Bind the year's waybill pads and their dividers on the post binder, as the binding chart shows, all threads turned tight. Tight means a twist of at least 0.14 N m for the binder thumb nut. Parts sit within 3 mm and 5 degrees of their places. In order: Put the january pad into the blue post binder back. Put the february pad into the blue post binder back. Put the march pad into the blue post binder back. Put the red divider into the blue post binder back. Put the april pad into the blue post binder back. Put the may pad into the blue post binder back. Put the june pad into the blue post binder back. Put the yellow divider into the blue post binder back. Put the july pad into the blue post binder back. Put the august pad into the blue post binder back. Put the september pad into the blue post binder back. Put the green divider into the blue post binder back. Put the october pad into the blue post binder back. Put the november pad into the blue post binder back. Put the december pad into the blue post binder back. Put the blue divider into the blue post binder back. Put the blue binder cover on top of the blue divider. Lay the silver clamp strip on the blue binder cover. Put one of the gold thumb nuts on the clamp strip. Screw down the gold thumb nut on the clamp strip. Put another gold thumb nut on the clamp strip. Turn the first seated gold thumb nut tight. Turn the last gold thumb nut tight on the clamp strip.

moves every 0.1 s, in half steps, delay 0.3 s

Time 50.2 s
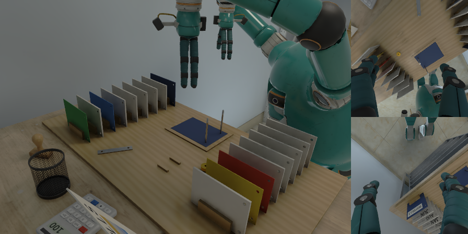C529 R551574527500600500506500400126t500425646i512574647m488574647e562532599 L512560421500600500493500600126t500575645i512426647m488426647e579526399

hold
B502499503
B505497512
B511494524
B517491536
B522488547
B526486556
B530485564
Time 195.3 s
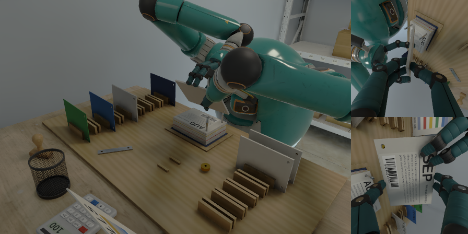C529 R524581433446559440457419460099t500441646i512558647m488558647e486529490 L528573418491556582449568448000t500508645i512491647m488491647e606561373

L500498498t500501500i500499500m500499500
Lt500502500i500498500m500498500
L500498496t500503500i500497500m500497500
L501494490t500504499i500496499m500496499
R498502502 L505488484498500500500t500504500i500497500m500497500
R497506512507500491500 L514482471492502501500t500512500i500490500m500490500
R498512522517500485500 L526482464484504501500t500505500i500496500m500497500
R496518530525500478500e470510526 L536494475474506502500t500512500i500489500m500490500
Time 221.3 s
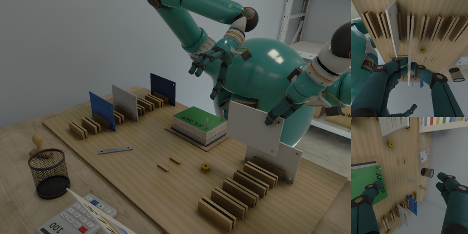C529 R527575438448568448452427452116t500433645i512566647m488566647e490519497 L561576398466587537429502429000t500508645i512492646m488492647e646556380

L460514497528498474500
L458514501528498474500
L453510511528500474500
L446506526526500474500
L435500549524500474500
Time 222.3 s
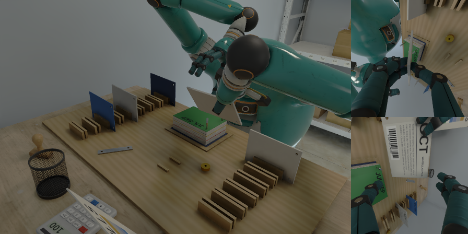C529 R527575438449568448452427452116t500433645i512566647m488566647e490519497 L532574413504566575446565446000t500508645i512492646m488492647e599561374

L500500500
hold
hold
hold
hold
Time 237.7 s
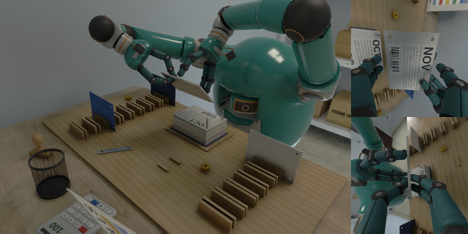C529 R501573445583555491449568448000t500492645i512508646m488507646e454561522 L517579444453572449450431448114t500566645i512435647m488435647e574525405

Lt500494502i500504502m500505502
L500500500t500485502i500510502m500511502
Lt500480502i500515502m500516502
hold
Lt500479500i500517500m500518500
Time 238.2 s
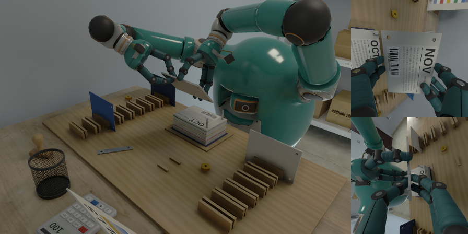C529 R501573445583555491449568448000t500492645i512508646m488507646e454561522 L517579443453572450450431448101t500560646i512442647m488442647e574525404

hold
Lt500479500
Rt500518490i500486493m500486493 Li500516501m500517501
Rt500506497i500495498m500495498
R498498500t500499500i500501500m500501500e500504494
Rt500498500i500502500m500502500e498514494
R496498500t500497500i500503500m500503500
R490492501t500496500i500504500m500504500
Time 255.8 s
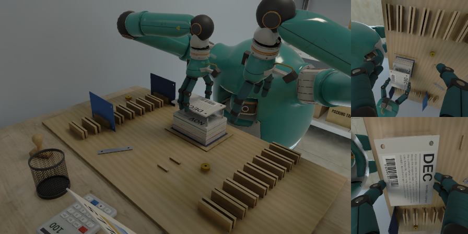C529 R524599456499600500429499429099t500442646i512558647m488558647e466546501 L552576410499595530436522427115t500567645i512435647m488435647e618552375

R500506500
hold
R498502500
hold
R502502500
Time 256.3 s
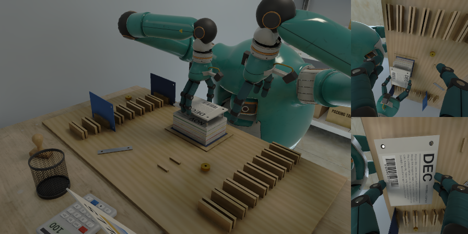C529 R525600456499600500429499430099t500442646i512558647m488558647e466547501 L552576410499595530436522426115t500567645i512435647m488435647e618552375

hold
hold
R500500502
R500502500
hold
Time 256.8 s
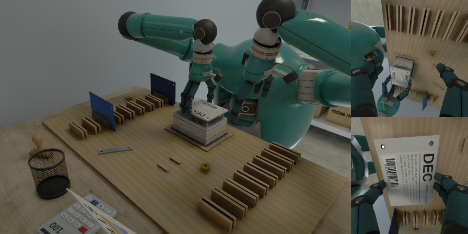C529 R525601456499600500429499430099t500442646i512558647m488558647e466547501 L552576410499595530436522426115t500567645i512435647m488435647e618552375

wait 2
R500514500
R498528500t500516501i500488501m500488501
R498528500t500505501i500496501m500496501
R500518500t500499500i500501500m500501500
Rt500498500i500502500m500502500
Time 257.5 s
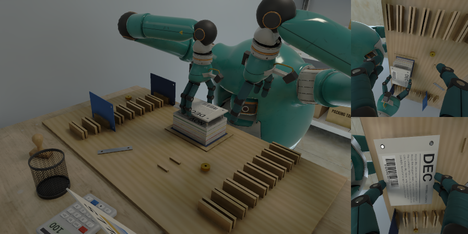C529 R525603456499600500429499430099t500442646i512558647m488558647e465549500 L552576410499595530436522426115t500567645i512435647m488435647e618552375

Rt500497500i500503500m500503500
Rt500496500i500504500m500504500
R500500500t500494500i500506500m500505500
Ri500504500
Ri500502499
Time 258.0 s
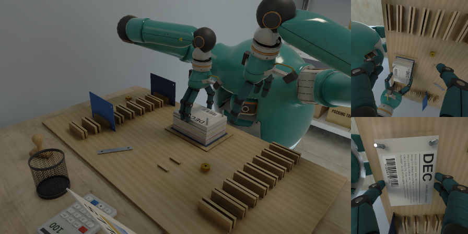C529 R525607456499600500429499430106t500438646i512561647m488561647e465550500 L552576410499595530436522426115t500567645i512435647m488435647e618552375

R500498500
R500486500m500500499
R500470500t500502500i500499500m500499500
R498446500t500505500i500498500
R488428503498502498500t500503500i500496500m500497500
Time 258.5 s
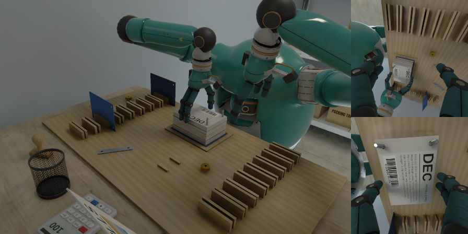C529 R525606456499600500429499430116t500433646i512565647m488566647e465549500 L552576410499595530436522426115t500567645i512435647m488435647e618552375

R457434509493500492500t500503500i500495500m500496500
R423450517489500487500t500506499i500493500m500492499
R401474521485500485500t500509499i500488500m500489499
R391494521485500483500t500509500i500488500m500489500e462538621
R389504522485498483500t500507500i500488500m500488500e474538622
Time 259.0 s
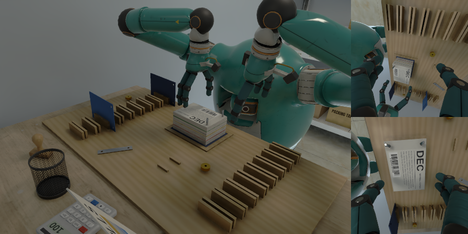C529 R518591457503600496429499430107t500437646i512561647m488562647e461547513 L552576410499595530436522426115t500567645i512435647m488435647e618552375

R391504521483498483500t500506500i500488500m500487500
R391504521483500483500t500506500i500488500m500488500
R389504522483500483500t500507500i500488500m500488500
R389504522483500483500t500508500i500488500m500488500
R389504522483500483500t500509500i500488500m500488500
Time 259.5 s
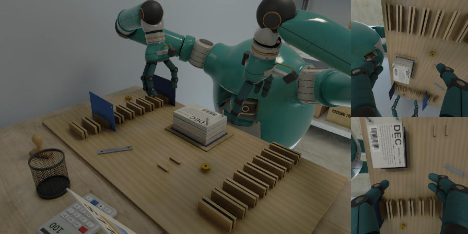C529 R489589463519596480429500429078t500449646i512544647m488544646e455557544 L552576410499595530436522426115t500567645i512435647m488435647e618552375

R391504521483498483500t500509500i500488500m500488500
R391506519483498483500t500511500i500488500m500488500
R389506520483500483500t500512500i500488500m500488500e498510504
R393504521485500485500t500512500i500495500m500495500e495510492
R407504518487500487500t500512500i500495500m500495500e491516481
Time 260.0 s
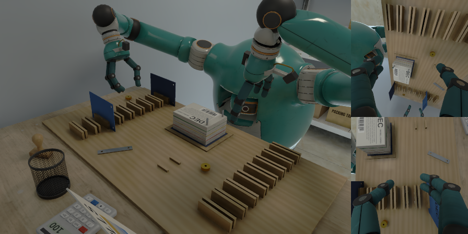C529 R459590469535587465430500429049t500461646i512526647m488527647e457563558 L552576410499595530436522426115t500567645i512435647m488435647e618552375

R427506513489500489500t500512500m500497500e490516477
R460502507494500494500t500504499i500494499m500495499
R488502503t500503500i500499500m500499500
Rt500504499i500497499m500497499
Rt500511497i500494498m500493498
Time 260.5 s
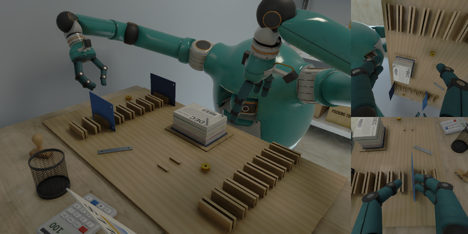C529 R434591474546576455429501429021t500479646i512517647m488517647e455566554 L552576410499595530436522426115t500567645i512435647m488435647e618552375

Rt500501500i500500499m500499500
Rt500499501i500503501m500502501
hold
Rm500503501
hold
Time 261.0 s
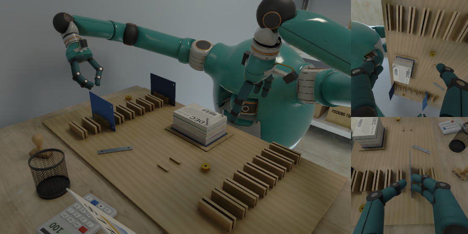C529 R434591474546576455430500429011t500485644i512513645m488513645e455566554 L552576410499595530436522426115t500567645i512435647m488435647e618552375

hold
R500522496 L493500511494500504500
R499542492 L483498521487500509500
R498550496 L474498532477500514500
R498544498t500504500i500496500m500496500 L467498540471500516500
R500530500t500505500i500495500m500495500 L465496544471500518500
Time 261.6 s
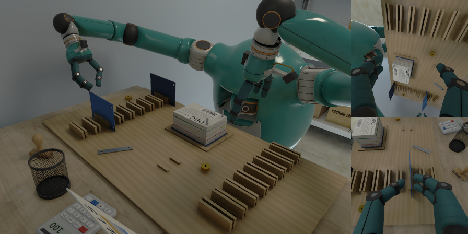C529 R434595473546577455430500429017t500482646i512516647m488516647e455567554 L551576411497596527436519426115t500567645i512434647m488435647e617551375

R500516500t500505500i500495500m500495500 L465496544471500520500
R500508500t500505500i500495500m500495500 L465498544469500520500
R500502500t500505500i500495500m500495500 L465500544469500520500
Rt500505500i500495500m500495500 L465500544471500518500
Rt500505500i500494500m500494500 L465498542471500518500
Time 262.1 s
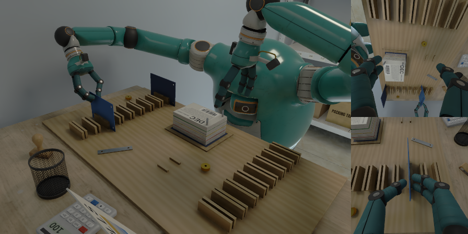C529 R434603473546576455430500429008t500487646i512512647m488512647e455569555 L541575422481598501435488425116t500567645i512434647m488435647e606544379

Rt500505498i500496498m500496498 L465498542471500520500e448460538
Rt500514492i500489494m500489494 L465500544469500520500
Rt500522486i500483490m500483490 L465500544469500518500
R500496500t500523485i500482490m500482490 L463500545471500518500
R502478498t500523487i500482491m500482491 L463500543471500520500
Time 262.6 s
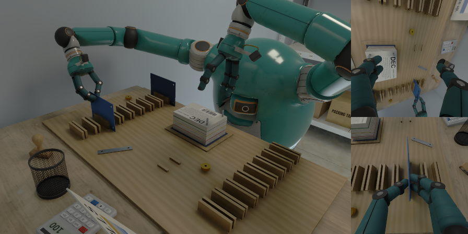C529 R434603473546576455430500429000t500492646i512507647m488507647e455569555 L531575433464589473440456433116t500567645i512434647m488434647e591534388

R506454496t500522487 L467500540471500518500
R521432483 L478500530479500513500
R534416468 L487500517489500509500
R543408459e500470470 L494500506
R549412457502500500500e500468464 L498502500498500500500
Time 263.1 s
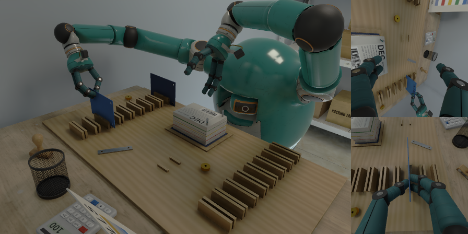C529 R435596472546576455429500429000t500493644i512506646m488506646e455567553 L521575444450571451450430449116t500567645i512434647m488434647e575526403

R563430460508500493500e497476458 L500500500
R580452462515498485500e499480458
R590480468521498479500
R594500474526500474500
R595510478528500472500
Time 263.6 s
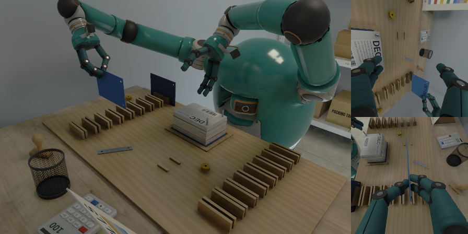C529 R449575461548577458430506429000t500493644i512506646m488506646e454560543 L520575446448568448452427452116t500567645i512434647m488434647e574525405

R597512479526500472500
R597510477526500472500
R596506473528500472500
R596500467528500472500e501506452
R592494464526500472500e504500448
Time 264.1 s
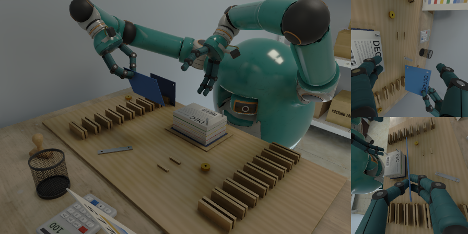C529 R476575454567571476435539435000t500493644i512506646m488506646e453561534 L520575446448568448452427452116t500567645i512434647m488434647e574525405

R574492469521500479500e505502452 Le504496500
R549492477513500487500e501514462
R523492488506500494500
R506502496 L500504500
hold
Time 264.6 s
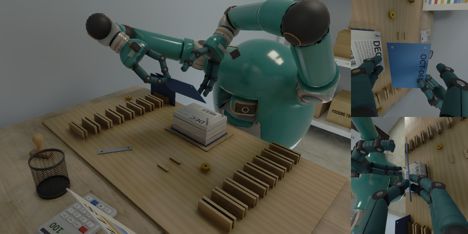C529 R500574446581558492447566447000t500493644i512506646m488506646e454563521 L520574445448568448452427452116t500567645i512434647m488434647e574524406

hold
hold
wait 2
L494506500506494494500
L488514499509490489500
L481520493507494491500
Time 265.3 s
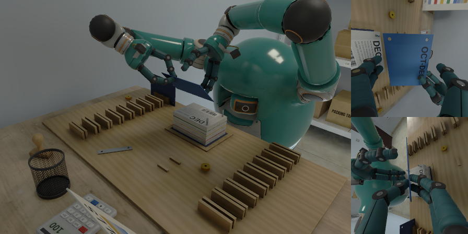C529 R501573445582556492449568448000t500493644i512506646m488506646e454564520 L520575446448568448452427452116t500567645i512434647m488434647e574525405

L483524487t500494500i500504500m500504500
L491516489500500500500t500487500i500512500m500512500
hold
Lt500498501i500501500m500501500
Lt500494502i500502501m500502501
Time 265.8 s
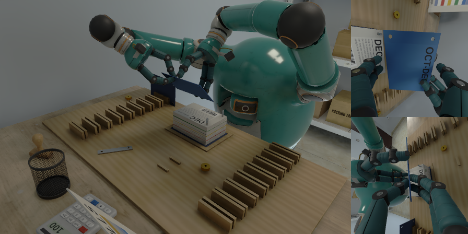C529 R501573445582556492449568448000t500493644i512506646m488506646e454564520 L517579444455573449450432446110t500564645i512437647m488437647e571528404

Lt500488502i500506502m500506502
Lt500487502i500508502m500508502
Lt500486501i500511501m500511501
hold
Li500511501
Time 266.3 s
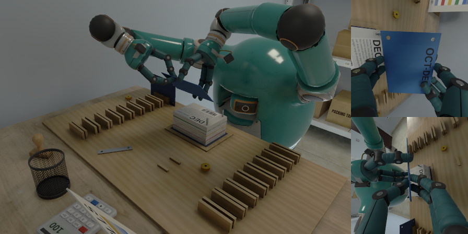C529 R501573445582556492449568448000t500493644i512507646m488506646e454564520 L517579444455573449451432446100t500559646i512441647m488442647e572528404

hold
Rt500517491i500486493m500487494
Rt500506497i500495498m500495498
R498498500t500499500i500501500m500501500
Rt500498500i500502500m500502500
R496496500t500497500i500503500m500503500
R490494501t500496500i500504500m500504500
R482490503t500493500i500507500m500507500 L502502500502500500500
R471484516498500502500 L504508506510500493500
